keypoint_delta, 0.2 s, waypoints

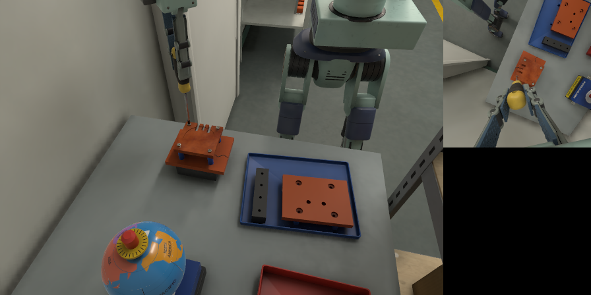R -94 324 516, -2 100 -1, 44 0 -90, 31. Base. Camera 589, -2 75 66, 100 3 0

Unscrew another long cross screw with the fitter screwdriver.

R499495501501500490499500509 B500500500
